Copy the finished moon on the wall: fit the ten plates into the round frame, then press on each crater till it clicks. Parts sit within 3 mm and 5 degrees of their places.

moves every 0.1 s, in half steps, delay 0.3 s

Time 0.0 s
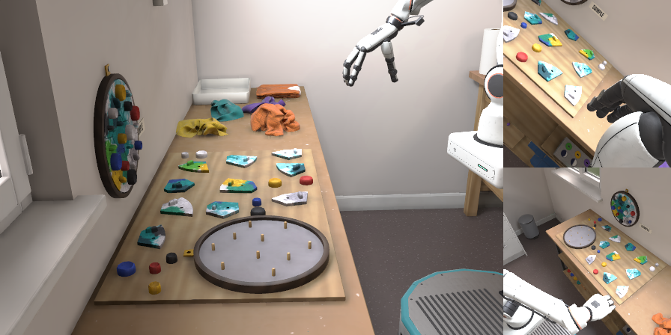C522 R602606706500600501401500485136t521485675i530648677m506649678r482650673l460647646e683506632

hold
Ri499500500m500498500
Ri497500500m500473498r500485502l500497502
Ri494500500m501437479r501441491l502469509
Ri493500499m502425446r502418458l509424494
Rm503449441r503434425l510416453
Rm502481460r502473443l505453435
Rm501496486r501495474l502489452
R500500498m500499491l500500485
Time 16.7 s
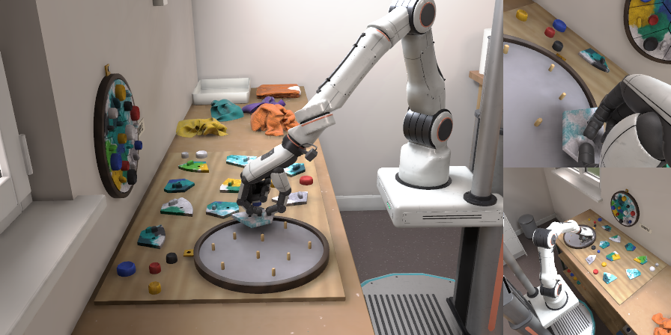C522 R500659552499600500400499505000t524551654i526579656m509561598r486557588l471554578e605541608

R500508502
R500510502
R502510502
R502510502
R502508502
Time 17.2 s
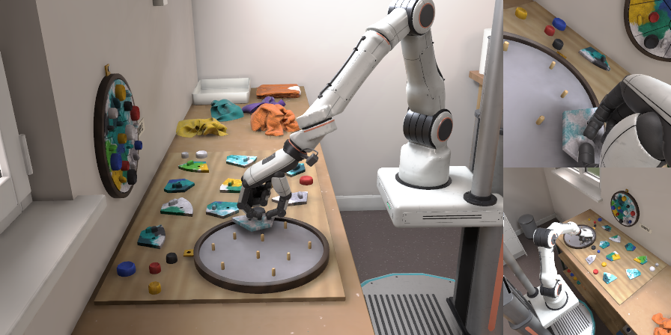C522 R500661552498600499400498506000t524551654i526579656m509561598r486557588l471554578e604541607

R500506502
R502504502
R502506502
Rl499500500
Ri502491495
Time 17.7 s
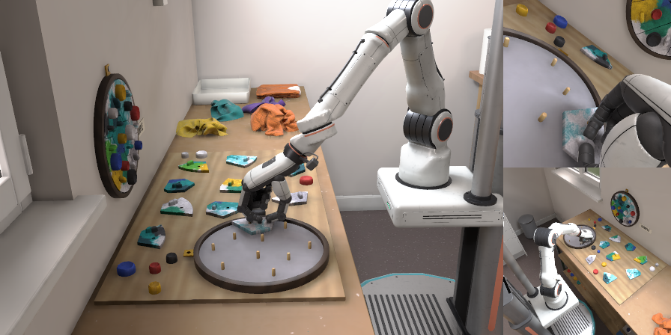C522 R500664552497600499400497506000t524551654i526579656m509561598r486557588l471554578e603541606

hold
hold
hold
hold
R502500504t501508497i501493497
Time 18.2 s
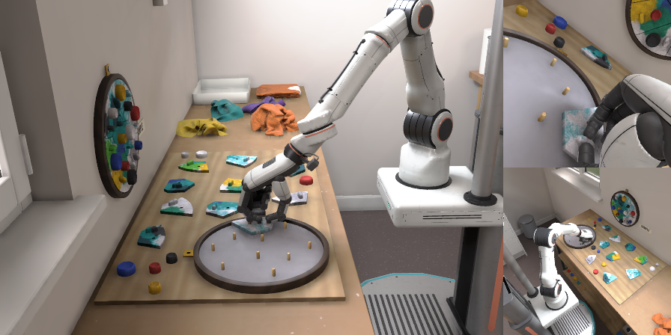C522 R500664552497600499400497506000t524552654i526579656m509561598r486557588l470554578e603541606

R502496504t500502499i500498499
Rt500499500i500501500
R502494502t500498500i500501500
R502490502t500498500i500502500
R500484502t500498500i500502500
R499476508t500494500i499507500m500500502r500500501l500500502
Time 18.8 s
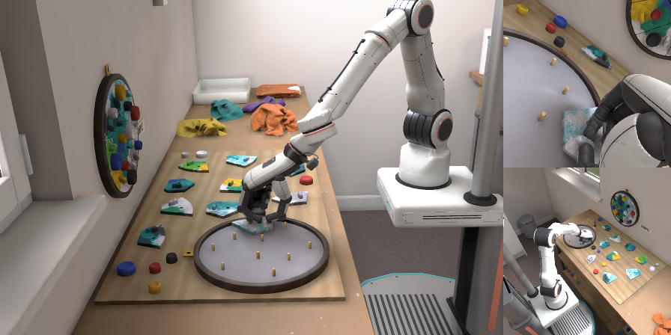C522 R500664552497600499400497506000t524551654i526580657m509561598r486557588l470554578e603541606

R494468523500502500500i499507499m500500503r500500503l500501504
R482470558500506498500i499505500m500500503l501501504
R469478593500508498500m500500503r500500503l501501504
R463490615500510500500m500500503r500500503
R461494621500512500500i500501500m500500503
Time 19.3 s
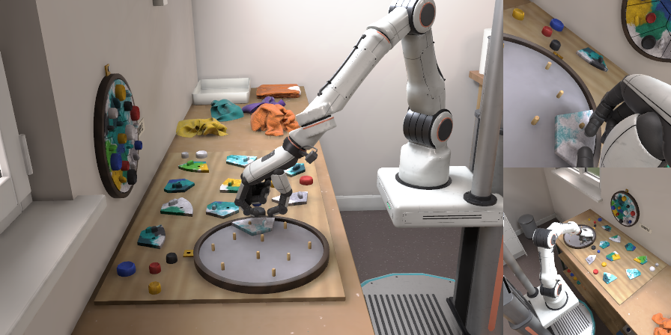C522 R499659554497600499400497506008t524545654i525587656m509561600r486557590l469554580e605540609

R462498625502512500500m500501502l500500501
R460498626502512500500
R460498626502512500500
R460500624502510500500m500500501
R460502624502512500500
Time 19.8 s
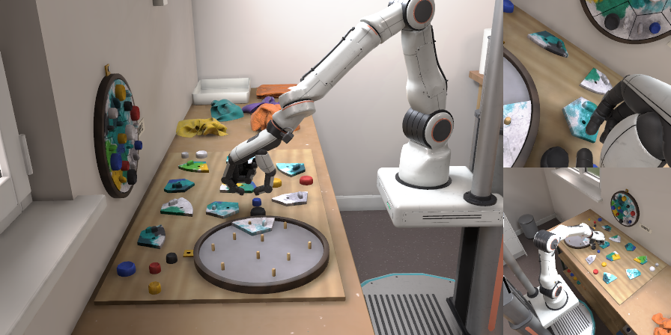C522 R490656583499600499401499516011t524543654i525590657m509561604r486557594l470555584e606539616

R461506619502512502500
R471514593502508502500
R481520560502506502500
R490516529
R499510510
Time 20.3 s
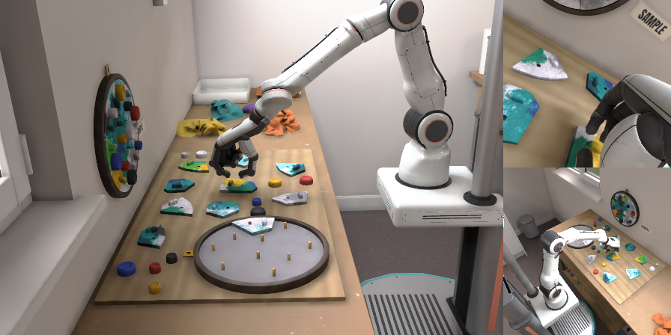C522 R478657616500600499403500526011t524543654i525590657m509562605r486557594l470555584e600540622

hold
hold
hold
R502498500500500500500
R502500500t501502501i500497500
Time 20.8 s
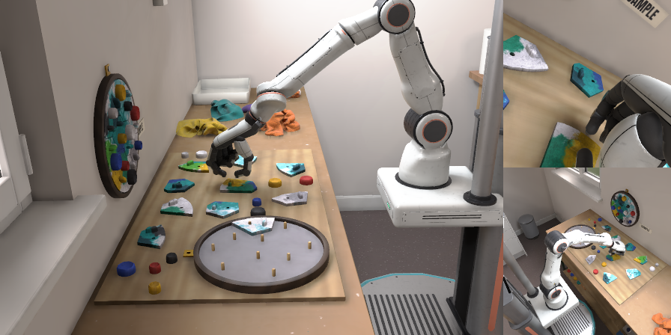C522 R476661624499600500404500528011t524543654i525590657m509562606r486557594l470555584e596542624

R500506500t500505501i500495500
R502514498i500495500
R502522498t500504500i500495500
R502526500i500495500
R502518502t500503500i500495500
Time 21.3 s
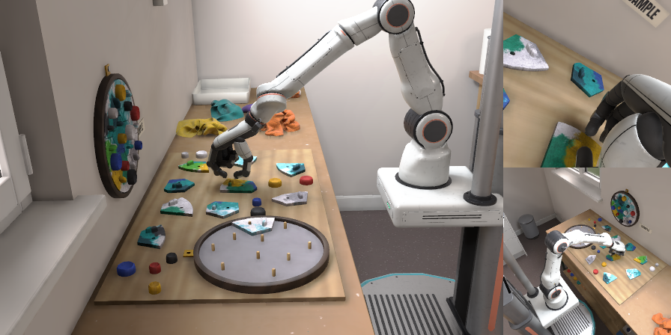C522 R475662624499600500404499528006t524547655i525587657m509562606r486557594l470555584e596542624

R502508502t500503500i501495500
Rt500504500i500500499
Rt501502498i501497498m499500499
Rt501506496i501492496m500500496r500501497l500501497
Rt501510494i502487494m500499495r500500496l501501496
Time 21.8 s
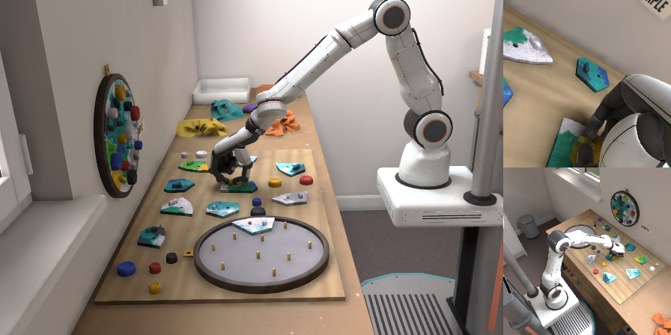C522 R475667624499600500404499528000t524551655i526580657m509562606r486557594l470555584e593543624

Rt501512495i502488494m500500495r500500496
Rt501513494i502488494m500500495r499500496l501501496
Rm500500496r499500496
Rm500500496r500501496l501501497
R502500500t502513494m500500496r500501496l500501497
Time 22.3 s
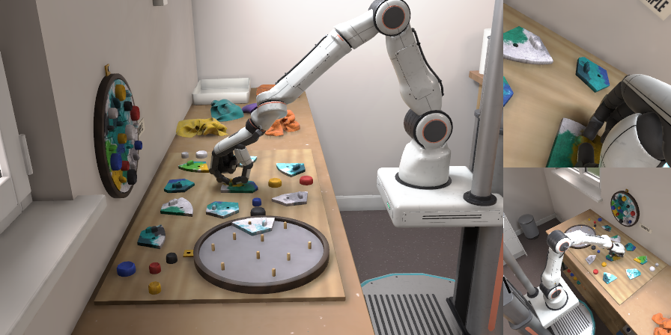C522 R476667624499600500404499528000t524552654i526579656m509562600r486557589l470556580e593543624

Rm500500496r500501496l500501497
Rm500500496r500501496l500501497
R502500500
Rm500502498r499502498l500501498
hold
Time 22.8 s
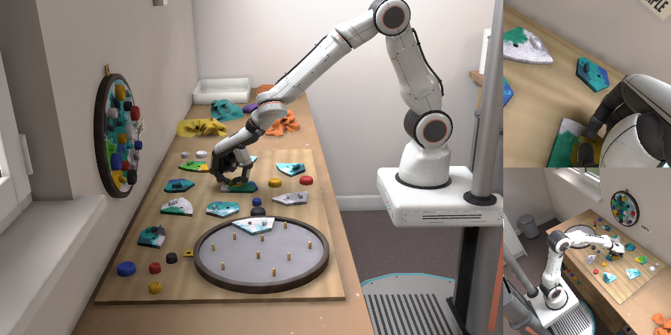C522 R476667624499600500404499528000t524552654i526579656m509562593r486558583l470558575e593543624

Rm500501499r499501499l501498502
Rl501498502
hold
Rl502499502
hold
Rl502499502
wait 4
R502494500
R502486500
R502468498500498500500
R503450492500494500500
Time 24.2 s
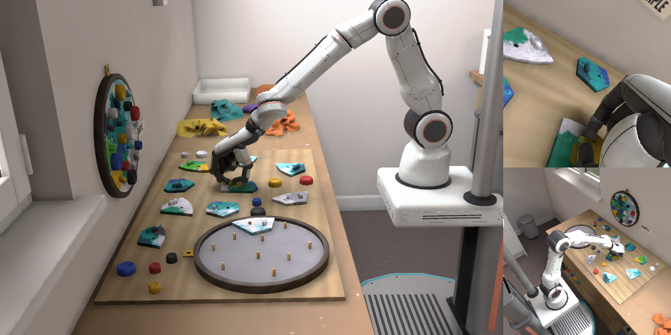C522 R476667624499600500404499528000t524552654i526579656m509563590r485560581l470556575e593543624

R512438469500480500500
R522440446500466500500
R527460436500458500500
R527482432498456498500
R527494430498456498500
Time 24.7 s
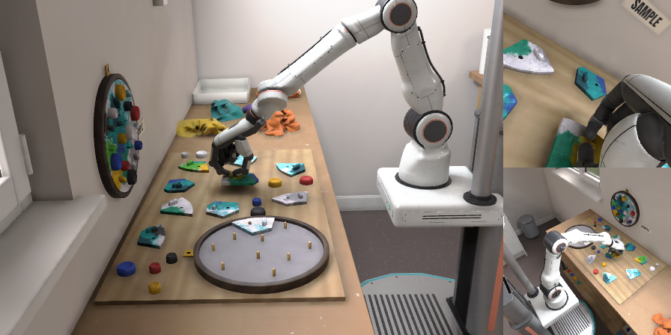C522 R477657621499600500402499521000t525552654i526579657m509563590r485560581l470556575e599541624

R529498430498456498500
R529500430498454498500
R528500426496452498500
R532498419496450498500
R535498411496444500500
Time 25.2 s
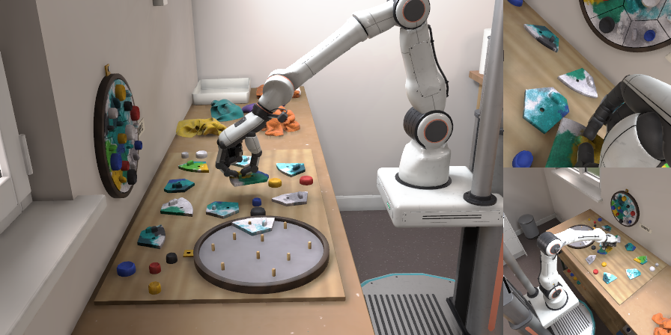C522 R484652602499600501402500482000t525552654i526579657m509563590r485560581l470556575e605539623

R538498403496438500500
R542500396496432498500
R542500390498430498500
R543500388498430498500
R544500390496430496500
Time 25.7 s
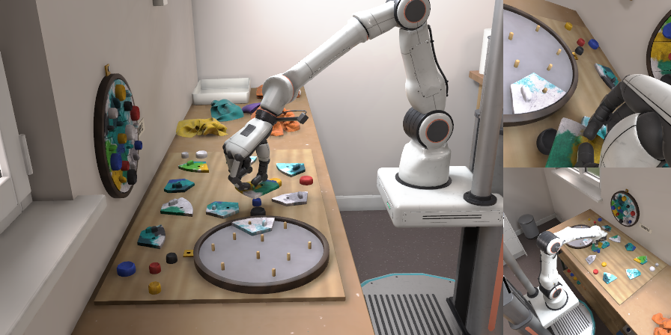C522 R492652579499600501423500436000t525552654i526579657m509563590r485560581l470556575e604539621

R544500390496428496500
R544500390496430498500
R544500390498430498500
R544500390498430498500
R544500392498430496500
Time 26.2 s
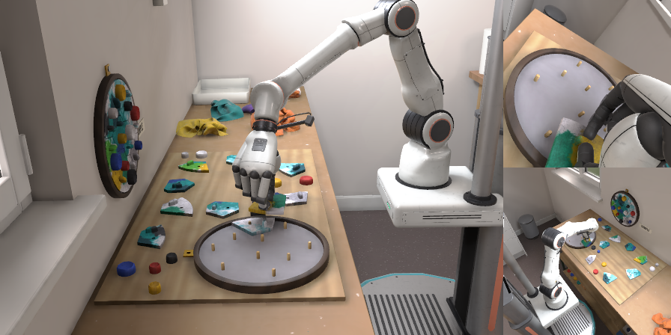C522 R503652549498600501479501402000t525552654i526579657m509563590r485560581l470556575e594543613

R544502394498432496500
R542504396498434498500
R538510403498438498500
R530518425500452498500
R520524452500470498500
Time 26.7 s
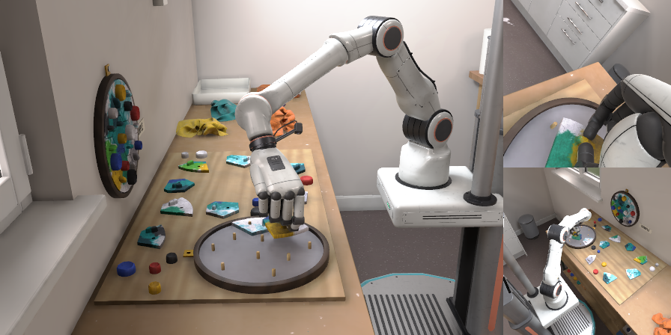C522 R514652519498600500543501410000t525552654i526579657m509563590r485560581l470556575e580555597

R510518479498486498500
R506510496
R502502502
hold
R500498502500500500500
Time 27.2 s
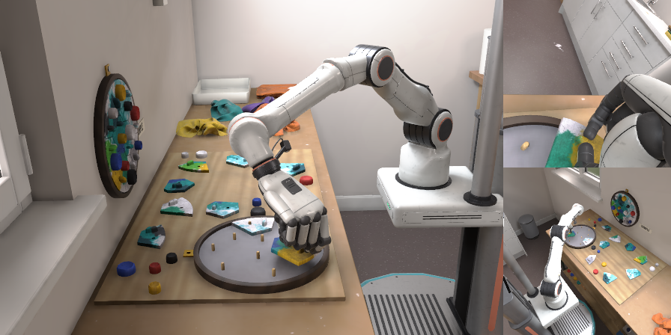C522 R521657501499600499574500433000t525552654i526579657m509563590r485560581l470556575e573569582

hold
hold
hold
hold
R502498502502498500500
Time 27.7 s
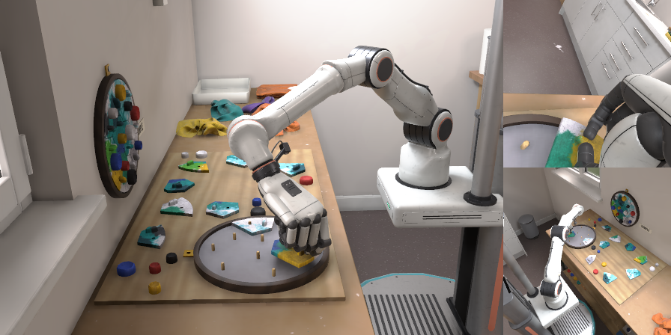C522 R521657501499600499574499433000t525552654i526579657m509563590r485560581l470556575e572570582

R500500502504496500500
R500506502504498500500
R500508502
R502508502
R502508502
R502508502
R502508502
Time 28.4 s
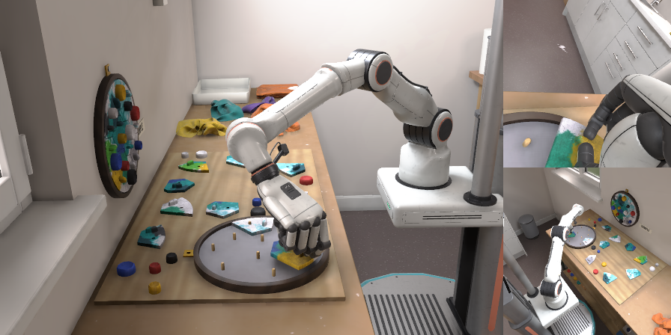C522 R521659502500600501575501434000t525552654i526579657m509563590r485560581l470556575e571572581

R502510502
R502510500
R502508500
R502506502
R502504502
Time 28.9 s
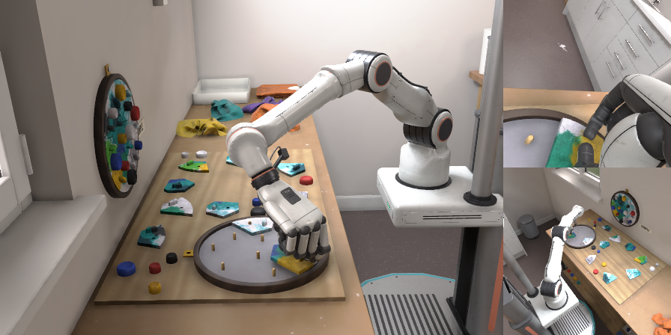C522 R521662502500600501575501434000t525552654i526579657m509563590r485560581l470556575e571572581

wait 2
Rt501509496i502492496l500499501
R502498502t500503499i500497499
R502496502t500499500i500501500r500500499l500501500
R502494500t500498500r501500500l501501500
R502492500t500498500i500502500r500500501
R502486502t500498500i500503500r499500500
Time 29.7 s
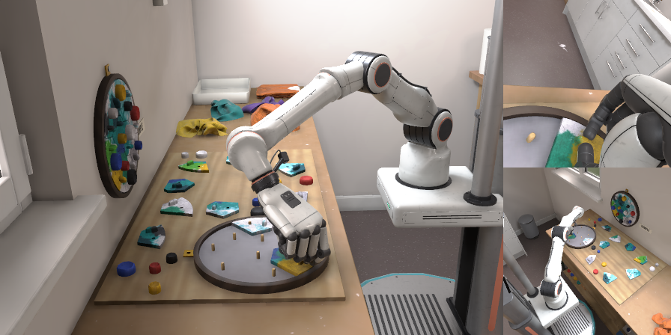C522 R521663502500600501575501434000t525551655i526579657m509563590r485560581l469555576e571573581

R501474510500502502500t500494500i499507500m500499503r500499502l501500502
R498464522500508502500i499508500m500499508r500499503l500500504
R492468551498524500500m500499508r501496505l500500504
R486478581498538500500t500499500m500500509r500498508l500500504
R484488604498548502500m500500508l501501504
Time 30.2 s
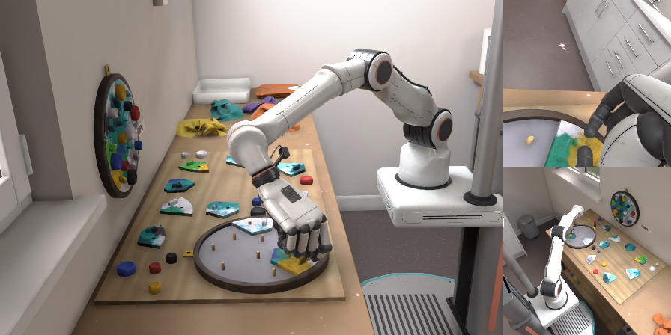C522 R520660503499600501574501433007t525546655i525586657m509562592r486559583l469556577e571571581

R483494610498552504500r500501505l501500502
R481496616498554504500r500500503l501500502
R481496620500556504500r500500502
R481498620500556504500m499500501l500499502
R479498620500556504500
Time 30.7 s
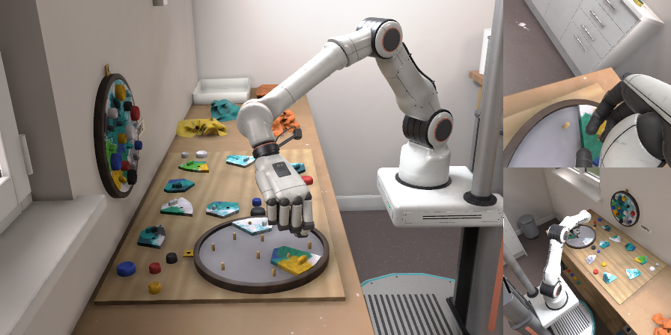C522 R516656526498600500542501409011t524543655i525590657m509562604r486557592l469556583e581554598

R480498622500556504500
R480496622502558504500l501500500
R480496622504558504500
R479498620504556506500
R478498622504558506500
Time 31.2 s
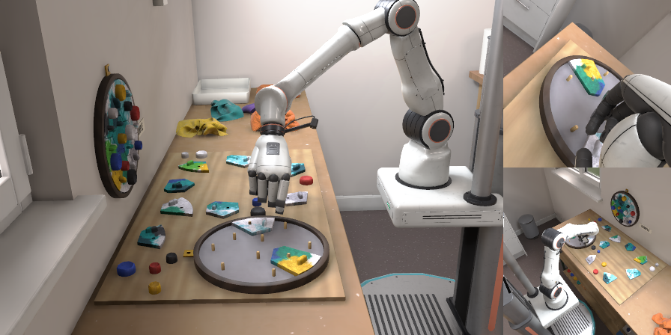C522 R510656559495600500488499401011t524543655i525590657m508562605r486557594l469555585e596542616

R477498620504558504500
R476498622506558504500
R477498620506556504500
R477498618506556504500
R477498618508556503500
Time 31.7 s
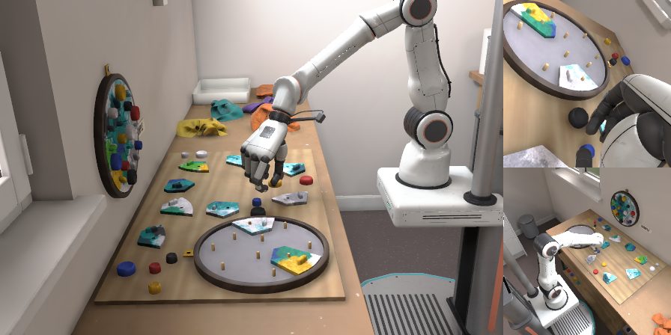C522 R504656593494600504437499422011t524543655i525590657m508562605r486557594l470555585e610538624

R475498614508556503500
R475498612508554501500
R478498600508548501500
R481498590508542501500
R482498582506538502500
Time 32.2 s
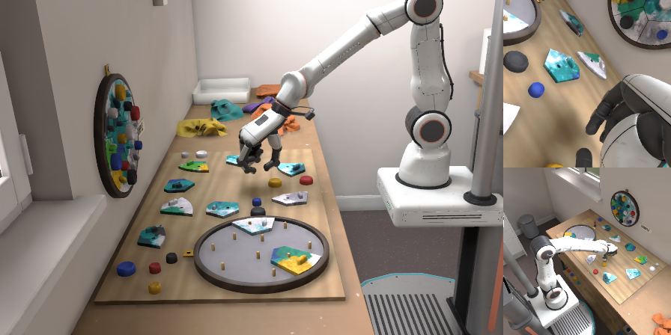C522 R498656625496599509406500465011t524543655i525590657m508562605r486557594l470555585e616537626

R482498580506536502500
R482498580508536499500
R482498582508538499500
R479498588508542499500
R478502598508546499500
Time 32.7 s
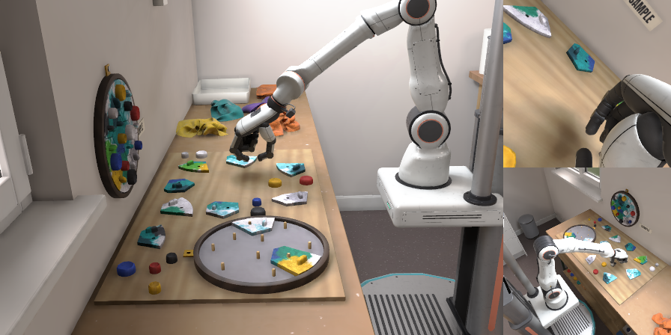C522 R493656648500599512400500504011t524543655i525590657m508562605r486557594l470555585e613537628

R479506594508542499500
R482516576506534500500
R488518547506522500500
R494512523506510500500
R496504506
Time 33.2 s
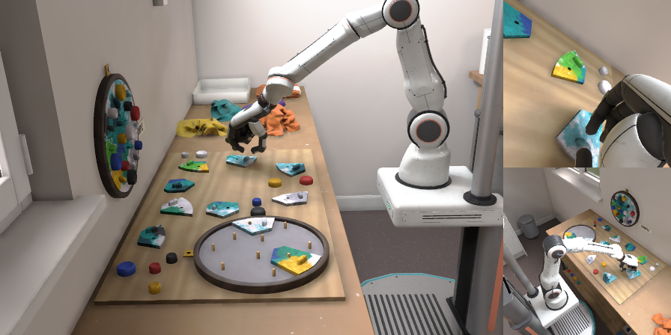C522 R489658672507599513409500541011t524543655i525590657m508562605r486557594l470555585e603539631

hold
hold
hold
R500506500t500502500i500497500
R500516502t500505500i500495500
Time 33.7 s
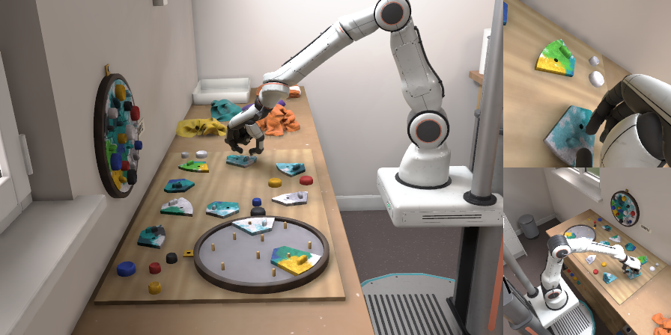C522 R487661676508599515412500548011t524543655i525590657m508562605r486557594l470555585e598541633

R502524502i500494500
R502524500t500503500i501494500
R502518500t500502500i501494500
R502510500t500502500i501494499
Rt500503500i501494500
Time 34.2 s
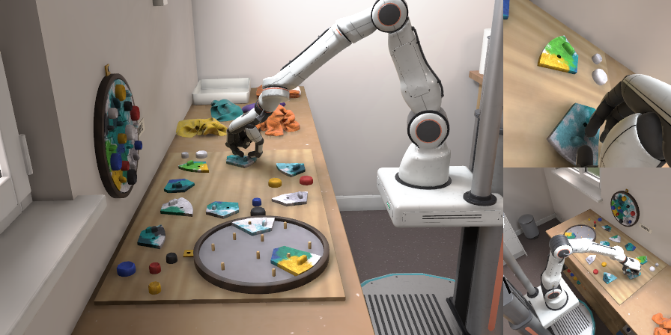C522 R487665676508598515412500548004t525548655i525585657m508562605r486557594l470555585e596542633

Rt500499500i500495500
Rt500502498i500498498l500500499
Rt501508496i501494496m500500496r500501497l500501497
Rt502513494i502490494r500500496l501500496
Rt502513494i502489494m500500495r500500496l501501496
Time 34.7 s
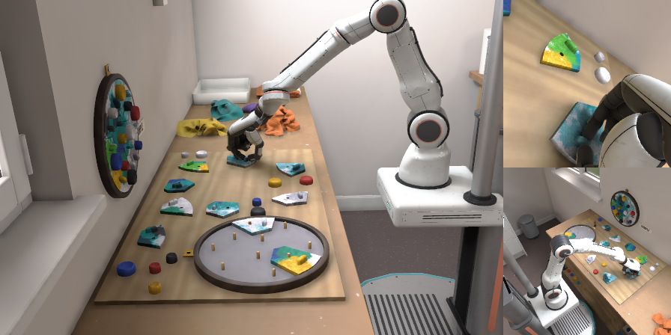C522 R487666676508599515412500548000t524549655i526579657m508562605r486557594l470555585e595542634

Rm500500496r500500497l502499497
Rt501512495l501499498
Rl501498498
Rl501499498
hold
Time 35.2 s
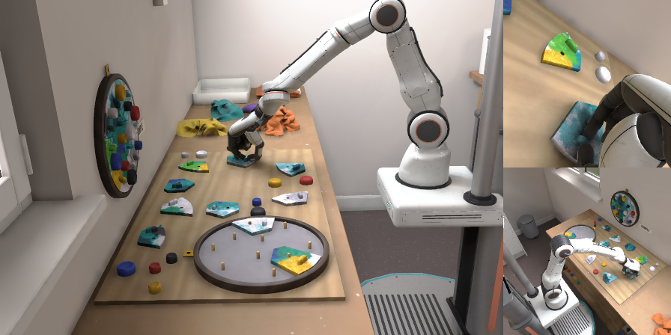C522 R487667676508599515412500548000t525551654i527578656m509562599r486557588l471555579e595543634

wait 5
R502494500
R502486500
R502470498
R499452490500494500500
R497440466500480500500
